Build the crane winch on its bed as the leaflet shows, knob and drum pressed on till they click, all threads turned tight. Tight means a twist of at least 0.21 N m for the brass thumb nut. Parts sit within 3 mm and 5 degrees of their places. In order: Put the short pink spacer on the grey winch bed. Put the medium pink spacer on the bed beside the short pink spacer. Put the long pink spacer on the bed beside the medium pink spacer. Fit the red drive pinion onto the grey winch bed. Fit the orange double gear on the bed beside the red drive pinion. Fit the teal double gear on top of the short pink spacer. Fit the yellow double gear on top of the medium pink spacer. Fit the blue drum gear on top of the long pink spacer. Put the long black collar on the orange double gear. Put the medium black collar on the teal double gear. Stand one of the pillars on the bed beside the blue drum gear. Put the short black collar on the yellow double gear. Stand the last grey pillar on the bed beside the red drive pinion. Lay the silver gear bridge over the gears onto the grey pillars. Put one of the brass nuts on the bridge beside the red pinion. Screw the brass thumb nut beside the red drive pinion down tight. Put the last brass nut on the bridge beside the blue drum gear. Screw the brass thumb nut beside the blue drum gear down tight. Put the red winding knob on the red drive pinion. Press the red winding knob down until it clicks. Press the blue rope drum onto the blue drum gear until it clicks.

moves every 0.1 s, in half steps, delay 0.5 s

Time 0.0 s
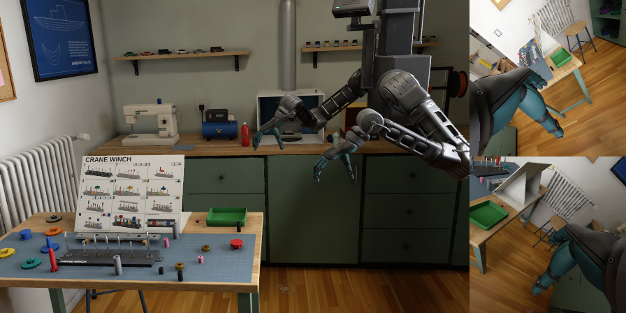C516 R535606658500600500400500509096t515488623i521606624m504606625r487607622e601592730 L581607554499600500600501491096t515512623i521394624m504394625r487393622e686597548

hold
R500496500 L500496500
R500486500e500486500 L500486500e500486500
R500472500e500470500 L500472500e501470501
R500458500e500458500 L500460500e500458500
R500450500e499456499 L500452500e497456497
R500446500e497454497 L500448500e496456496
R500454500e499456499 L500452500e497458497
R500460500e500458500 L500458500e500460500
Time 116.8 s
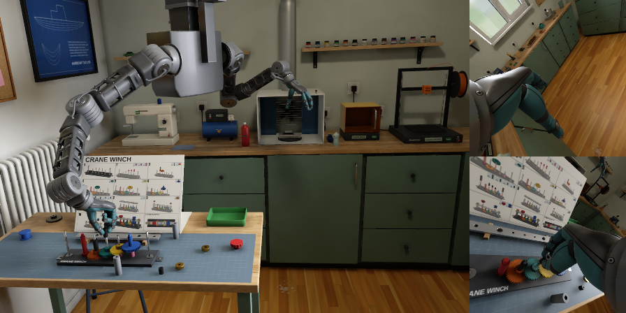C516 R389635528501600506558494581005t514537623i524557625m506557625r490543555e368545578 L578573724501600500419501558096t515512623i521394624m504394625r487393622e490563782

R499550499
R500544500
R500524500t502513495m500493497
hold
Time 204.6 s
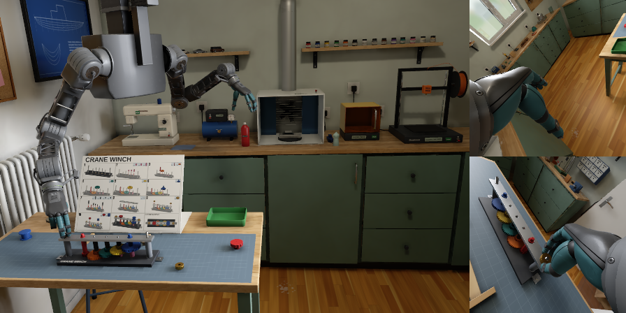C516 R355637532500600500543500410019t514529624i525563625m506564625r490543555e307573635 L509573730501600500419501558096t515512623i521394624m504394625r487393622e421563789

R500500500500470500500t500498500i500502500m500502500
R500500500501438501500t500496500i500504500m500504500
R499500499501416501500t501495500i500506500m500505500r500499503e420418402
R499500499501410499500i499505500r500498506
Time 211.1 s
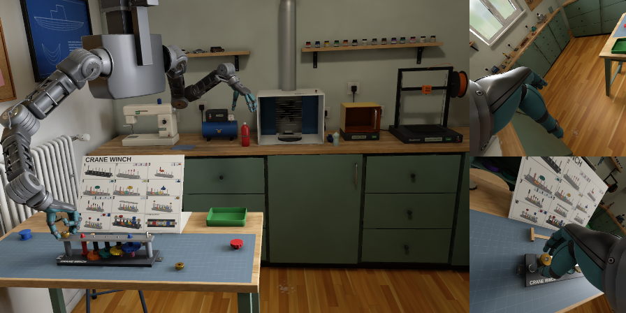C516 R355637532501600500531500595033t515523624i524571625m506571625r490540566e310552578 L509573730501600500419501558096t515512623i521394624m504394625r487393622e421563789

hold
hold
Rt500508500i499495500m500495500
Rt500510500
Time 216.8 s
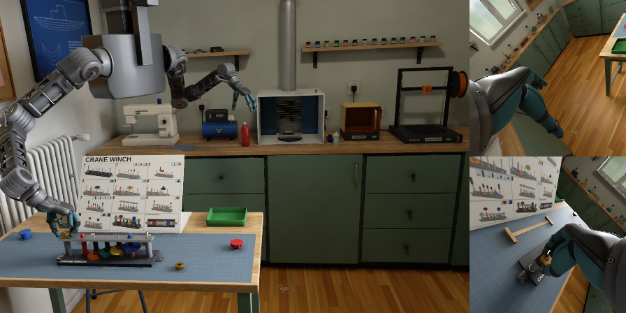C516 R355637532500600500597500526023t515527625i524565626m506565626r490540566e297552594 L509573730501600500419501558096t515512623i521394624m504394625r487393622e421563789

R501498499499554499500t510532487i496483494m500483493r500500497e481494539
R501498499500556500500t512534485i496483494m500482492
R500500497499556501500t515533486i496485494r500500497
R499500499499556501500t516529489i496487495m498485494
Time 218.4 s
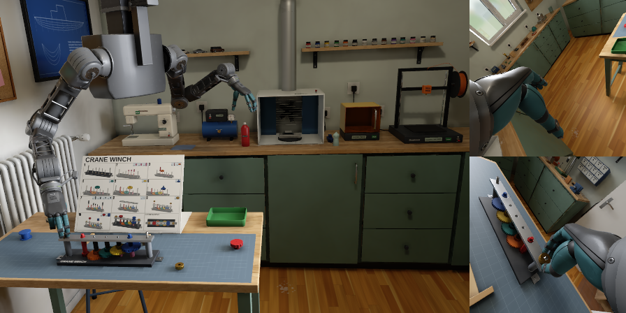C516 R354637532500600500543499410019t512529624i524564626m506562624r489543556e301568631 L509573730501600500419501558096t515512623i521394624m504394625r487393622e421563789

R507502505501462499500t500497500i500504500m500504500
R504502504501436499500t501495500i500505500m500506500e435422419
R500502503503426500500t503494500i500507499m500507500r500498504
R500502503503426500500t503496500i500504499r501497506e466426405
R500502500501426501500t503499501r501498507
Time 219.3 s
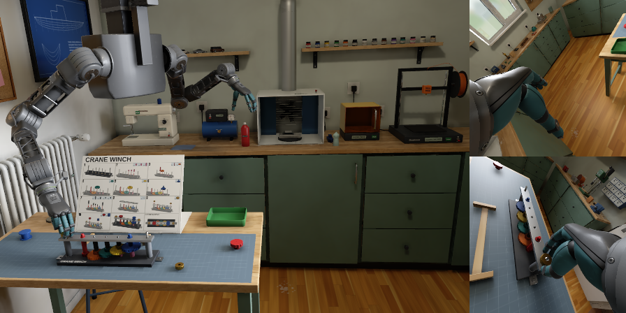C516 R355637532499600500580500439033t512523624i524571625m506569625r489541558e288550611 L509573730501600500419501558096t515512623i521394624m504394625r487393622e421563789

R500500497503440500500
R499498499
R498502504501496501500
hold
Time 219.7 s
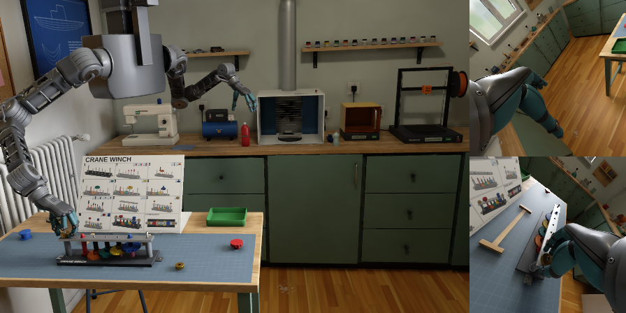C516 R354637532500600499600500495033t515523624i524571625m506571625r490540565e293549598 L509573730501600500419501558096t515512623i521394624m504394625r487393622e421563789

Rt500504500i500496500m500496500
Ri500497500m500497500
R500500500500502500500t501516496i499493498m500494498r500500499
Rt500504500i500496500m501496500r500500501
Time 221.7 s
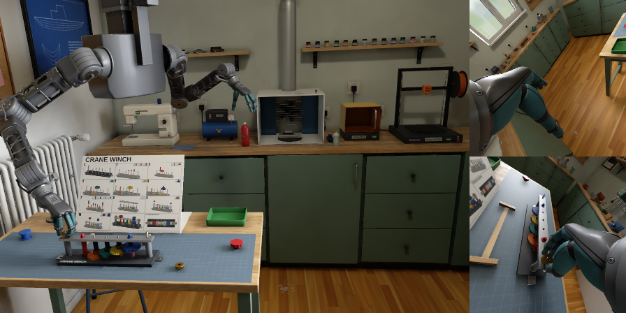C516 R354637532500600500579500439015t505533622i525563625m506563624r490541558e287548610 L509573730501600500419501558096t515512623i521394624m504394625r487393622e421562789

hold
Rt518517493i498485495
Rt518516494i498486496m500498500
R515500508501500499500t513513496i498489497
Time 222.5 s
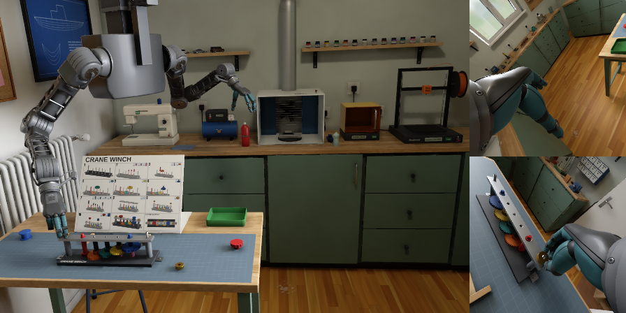C516 R353637531500600499543499410010t509536622i524565625m506557622r490544555e298565628 L508573730501600500419501558096t515512623i521394624m504394625r487393622e421562789

Rt506486502i500511500m501514502r500498504
Rt509485502i500507500m501516502r500497506
R503500503501500501500t510486501i500502500m500512502r500498507
Rt504496500m500503501r500499506
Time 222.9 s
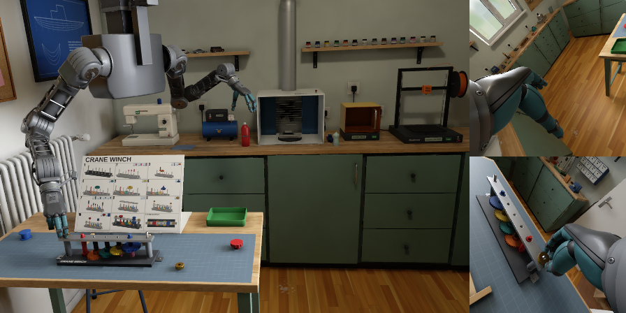C516 R353637531500600499543499410014t506534622i523567625m506559622r490544555e298565628 L509573730501600500419501558096t515512623i521394624m504394625r487393622e421562789

Rt500501500
Rr500500503
R500498500
R500494500t500501500r500500501
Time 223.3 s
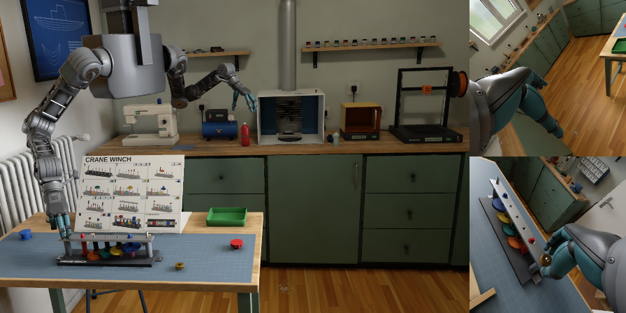C516 R355637532500600500543500410044t516516624i523575625m506576625r490541562e298565628 L509573730501600500419501558096t515512623i521394624m504394625r487393622e421562789

R500488500
R500484500
R500488500
hold
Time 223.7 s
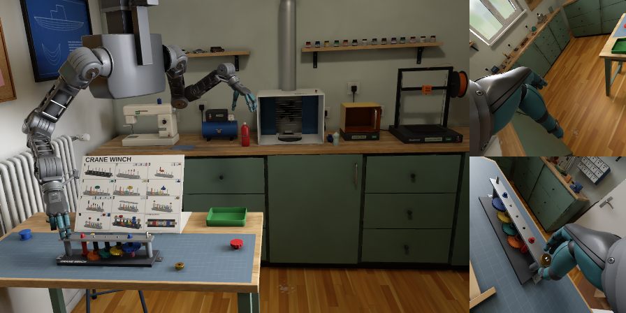C516 R355637532500600500543500410041t515518624i523574625m507575625r490541566e298565628 L509573730501600500419501558096t515512623i521394624m504394625r487393622e421562789

hold
R500486500t500499500i500501500m500501500
R500470500
R500466500
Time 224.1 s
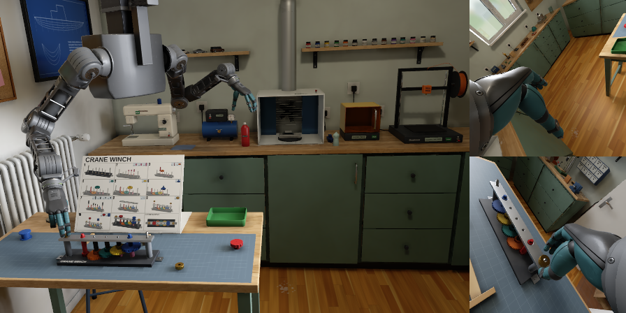C516 R355634532500600500543500410041t515519624i523574625m507575625r490541566e298565629 L509573730501600500419501558096t515512623i521394624m504394625r487393622e421562789

R500472500
R501482499
hold
R500500500
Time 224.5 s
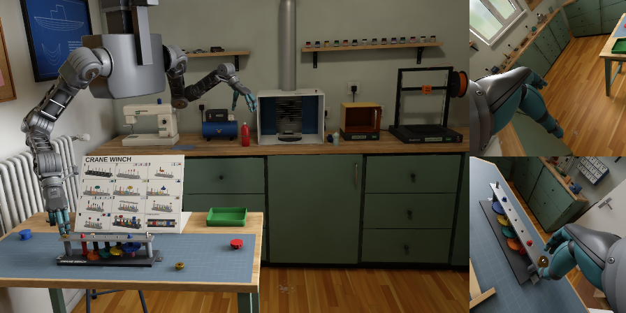C516 R355630532500600500543500410042t515518624i523575625m507575625r490541566e297564629 L509573730501600500419501558096t515512623i521394624m504394625r487393622e421562789

hold
B501501500
B506504500
B515509500
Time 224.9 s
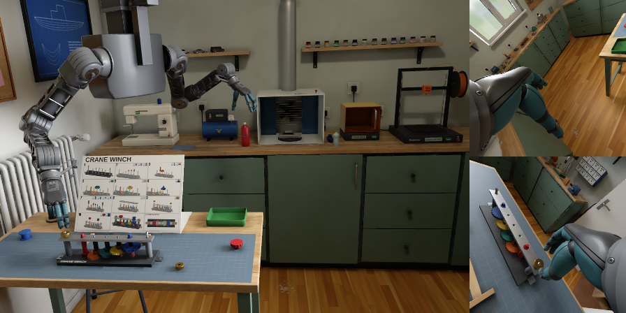C516 R355627532500600500543500410042t515518624i523575625m507576625r490541566e296563629 L509573730501600500419501558096t515512623i521394624m504394625r487393622e421562789

B526515500
B536521501
B544526501
B551529501
B555531501
B556532501
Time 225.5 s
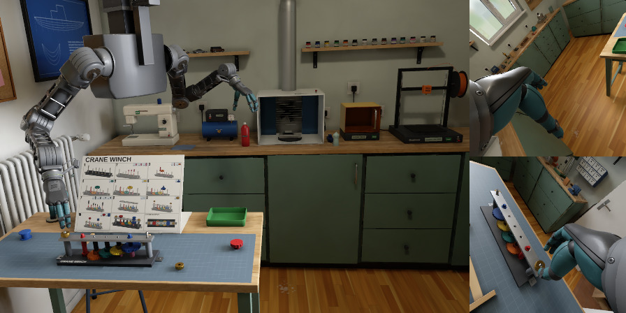C516 R359627532500600500543500410042t515518624i523575625m507576625r490541566e302563628 L513573730501600500419501558096t515512623i521394624m504394625r487393622e427562788

B555532501
B552530501
B548527501
B541523500
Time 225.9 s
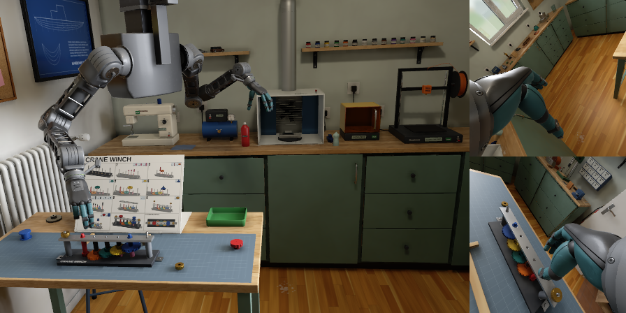C516 R386627529500600500543500410042t515518624i523575625m507576625r490541566e327563625 L540573727501600500419501558096t515512623i521394624m504394625r487393622e451562786

B532519500
B522513500
B511506500
hold
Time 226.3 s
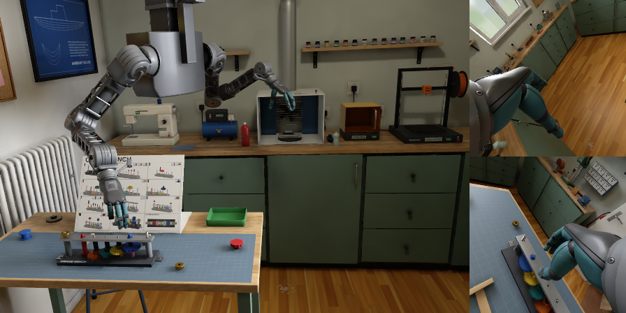C516 R413627526500600500544500410042t515518624i523575625m507576625r490541566e353563622 L566573725501600500419501558096t515512623i521394624m504394625r487393622e477562783

hold
hold
hold
hold
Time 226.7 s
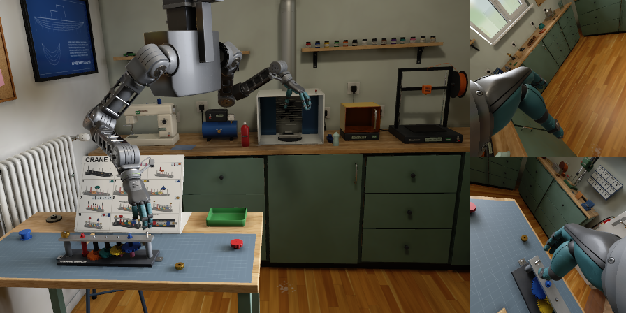C516 R425627525500600500544500410042t515518624i523575625m507576625r490541566e365563621 L578573724501600500419501558096t515512623i521394624m504394625r487393622e489562782

hold
R504488499500490500500
R509478495500478500500
R524484484500470500500
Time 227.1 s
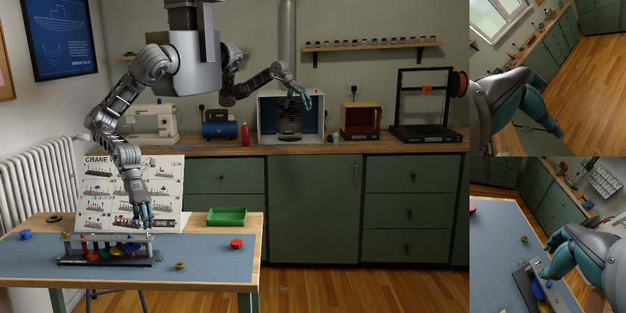C516 R424627525500600500544500410042t515518624i523575625m507576625r490541566e365563621 L577573724501600500419501558096t515512623i521394624m504394625r487393622e488562782

R542500475500466500500
R554516470500464500500
R554524470501462499500
R550534472501462499500
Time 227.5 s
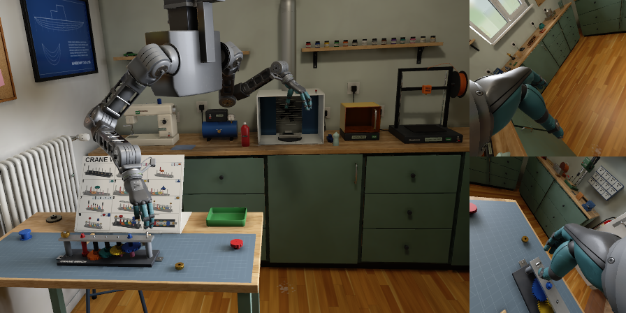C516 R425625525500600500550500414042t515518624i523575625m507576625r490541566e362560618 L577573724501600500419501558096t515512623i521394624m504394625r487393622e489562782

R545542473500462500500
R540550475500464500500
R534552478500464500500
R529556482500464500500
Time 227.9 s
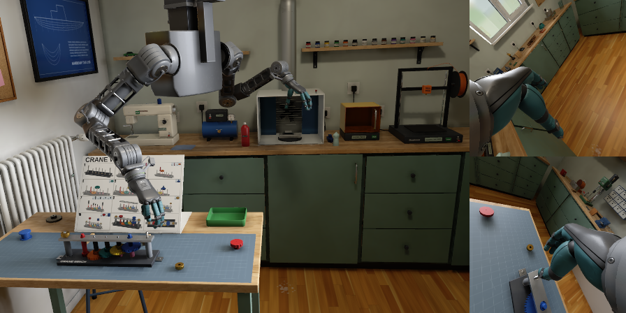C516 R435627519500600500572500430042t515518624i523575625m507576625r490541566e362556602 L577573724501600500419501558096t515512623i521394624m504394625r487393622e489562782

R528556483500462500500
R526552484500462500500
R522542488499464499500
R515532492499468499500
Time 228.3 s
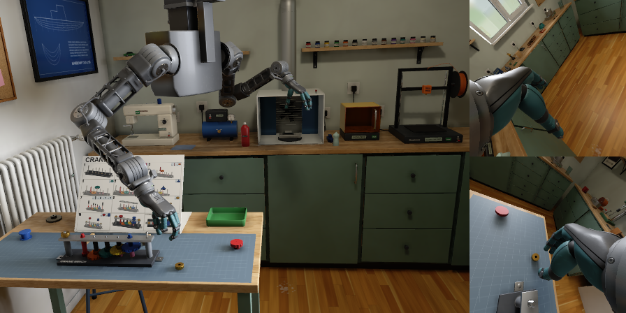C516 R443636514499600500586501449042t515518624i523575625m507576625r490541566e369554586 L577573724501600500419501558096t515512623i521394624m504394625r487393622e489562782

R507522496500474500500
R503510500500484500500
R500502500
hold
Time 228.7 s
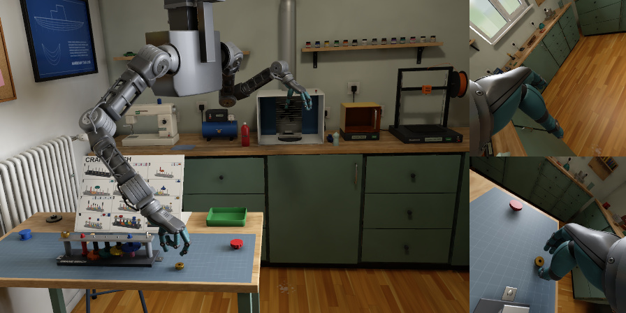C516 R450648511500600500597500475042t515518624i523575625m507576625r490541566e381560579 L577573724501600500419501558096t515512623i521394624m504394625r487393622e489562782

hold
hold
hold
R497500500
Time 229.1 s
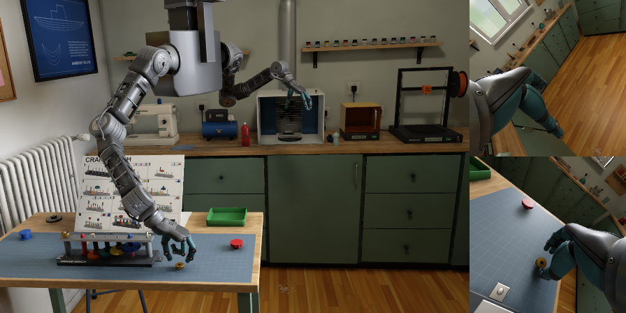C516 R451652510500600500600500491042t515518624i523575625m507576625r490541566e386563577 L577573724501600500419501558096t515512623i521394624m504394625r487393622e489562782

hold
hold
hold
R499514499
R499526499
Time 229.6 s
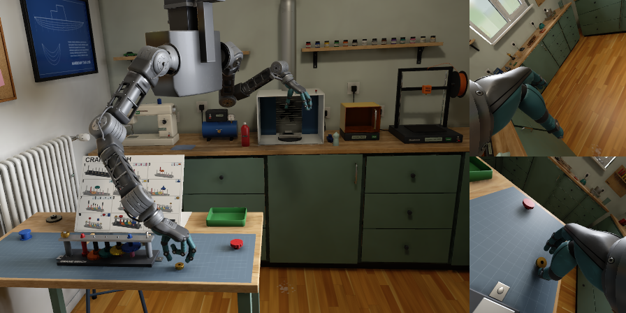C516 R451652510500600500600500491042t515518624i523575625m507576625r490541566e386562577 L577573724501600500419501558096t515512623i521394624m504394625r487393622e489562782

R503528500
R501524501
hold
hold
R500500500
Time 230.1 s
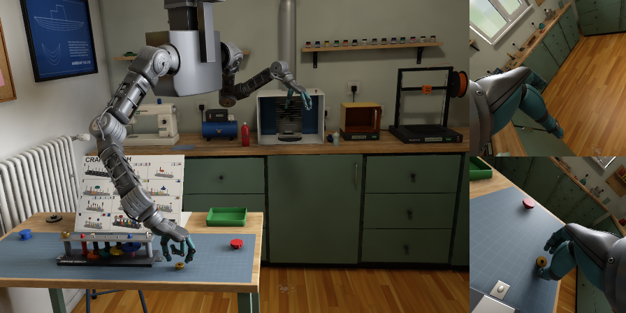C516 R450653510500600500600500491042t515518624i523575625m507576625r490541566e388564577 L577573724501600500419501558096t515512623i521394624m504394625r487393622e489562782

hold
Rt500505500i500494500m500495500
Rt500511500i500488500m500489500
Rt500511500m500489500
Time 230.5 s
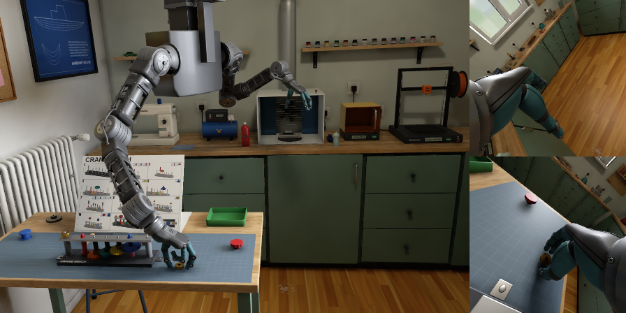C516 R451657510500600500600500491042t515518624i523575625m507576625r490541566e390565577 L577573724501600500419501558096t515512623i521394624m504394625r487393622e489562782

Rt500505500i500495500m500496500
Rt500498500i500499500m500499500
Rt501506499i500496499m500497499r500500499
Rt502515495i499492497m499493497r500500497
Rt502518495i499491497m499492497
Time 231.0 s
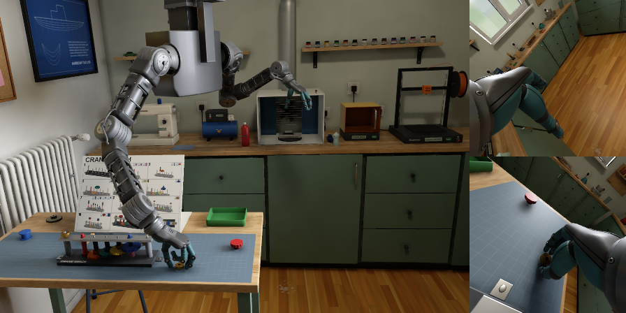C516 R451657510500600500600500491027t515525624i523567625m507568625r490541566e390565578 L577573724501600500419501558096t515512623i521394624m504394625r487393622e489562782

R500498500t501518495i499490497m499491497r500500497
R501490499i498489497m500491497r500500497
R500480500t501518495
R499476499500490500500t501519494r500500497
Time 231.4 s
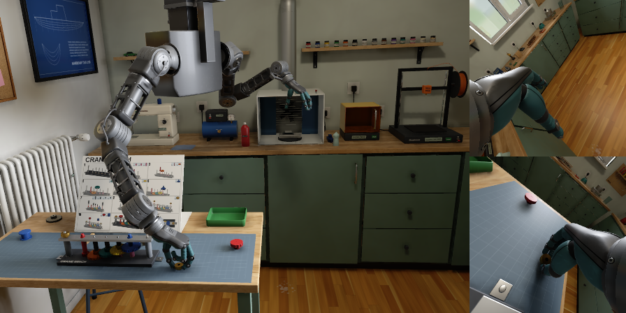C516 R451657510500600500600500491021t515528624i524564625m506565625r490541565e390565578 L577573724501600500419501558096t515512623i521394624m504394625r487393622e489562782

R496476501501480501500m500491497
R496470501500472500500r500501497
R490464507500466500500t502520493
R482460510500464500500i499489497m500490496r500501498
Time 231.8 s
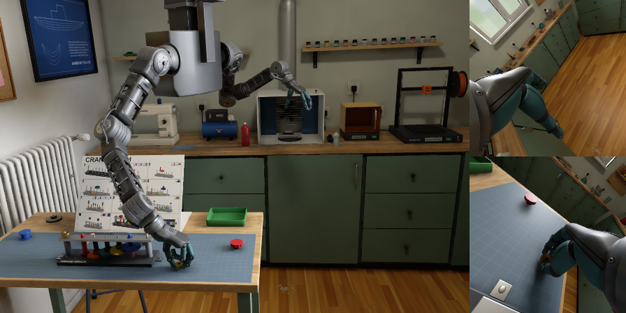C516 R451655510500600500600500491020t515528624i523563625m506564625r490541561e389564578 L577573724501600500419501558096t515512623i521394624m504394625r487393622e489562782

R478460512501464501500
R478460512503464500500
R477462513501464499500t502519494i498489496m499490496r500501499
R475462514500464500500
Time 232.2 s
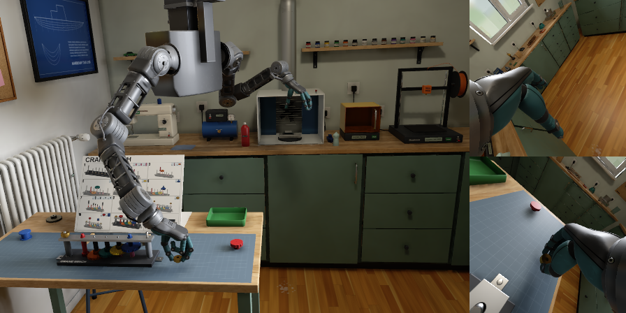C516 R450649511500600500599500510020t515529624i523563625m506564625r490541558e387561575 L577573724501600500419501558096t515512623i521394624m504394625r487393622e489562782

R474464516501464501500t502518495i498490497m499491496
R475464514501464501500
R475464514500464500500t502517495i498491497m500492497
R471466515500464500500
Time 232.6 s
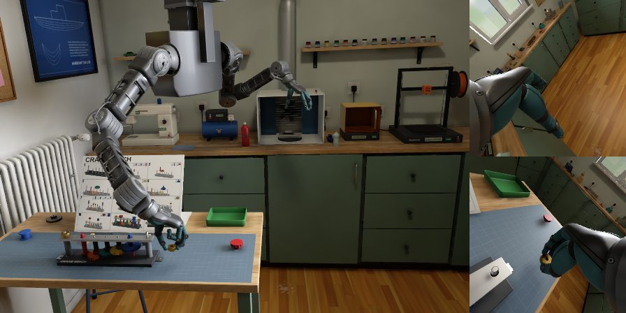C516 R445640513500600500593500536020t515529624i524563625m507564625r490542556e384556572 L577573724501600500419501558096t515512623i521394624m504394625r487393622e489562782

R468470518503464500500t501516495m500493497
R466476519503464500500
R465484521501464501500t501517495
R461492522501464501500
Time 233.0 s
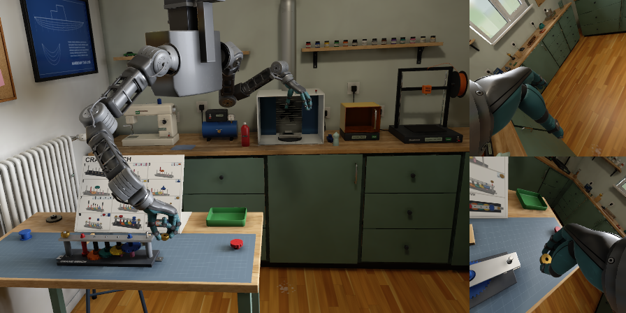C516 R438632517500600499578500563020t515528624i524563625m506564625r490543556e381551570 L577573724501600500419501558096t515512623i521394624m504394625r487393622e489562782

R461500522500464500500t502519494i498490497m500491497
R466508519500464500500
R475512514501464501500
R487514506501468501500m499491496
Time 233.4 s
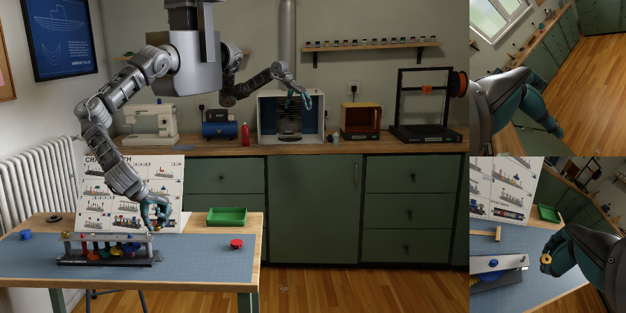C516 R431627521500600500558500581020t515528624i524563625m506564625r490543556e377546569 L577573724501600500419501558096t515512623i521394624m504394625r487393622e489562782

R496512501500476500500
R500508500500486500500t502518495
hold
hold
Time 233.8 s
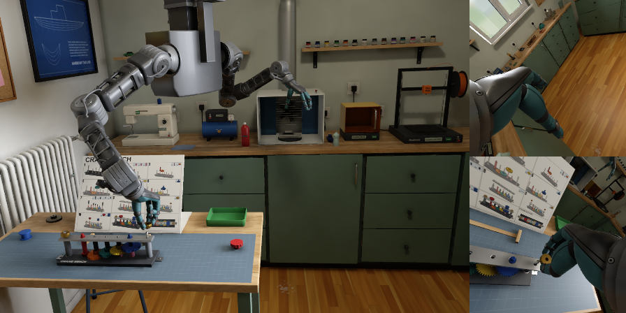C516 R424629525500600500535500594020t515528624i524563625m507564625r490543556e376544568 L577573724501600500419501558096t515512623i521394624m504394625r487393622e489562782

hold
R501502501t501518495i499491497m500493497
R501506501501502501500
R501510501
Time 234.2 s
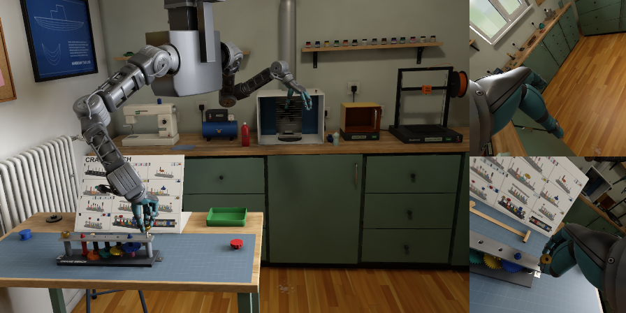C516 R424631525500600500526500597020t515528624i523563625m506563625r490543556e378545567 L577573724501600500419501558096t515512623i521394624m504394625r487393622e489562782

R501512499500500500500t501517495
R500512500
R500510500
R500506500t501516495
R500502500
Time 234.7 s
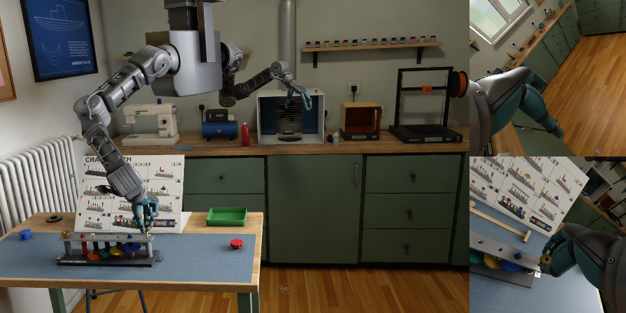C516 R424632525499600501527500596020t515528624i524563625m506564625r490543556e379546567 L577573724501600500419501558096t515512623i521394624m504394625r487393622e489562782

hold
hold
R500508500t502518494m500492497
R500514500
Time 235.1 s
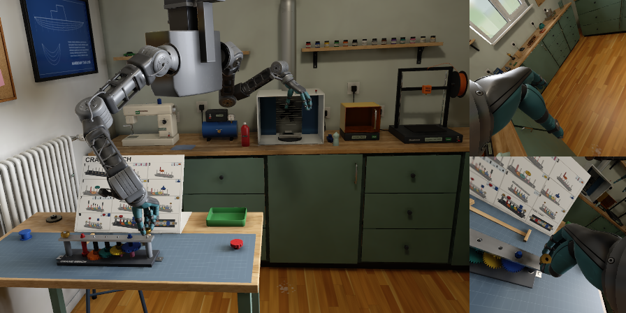C516 R424634525500600500527500596020t515528624i524562625m506564625r490543556e380547567 L577573724501600500419501558096t515512623i521394624m504394625r487393622e489562782

hold
R500504500t502519494i498490497
Rt502520494m500491497
hold
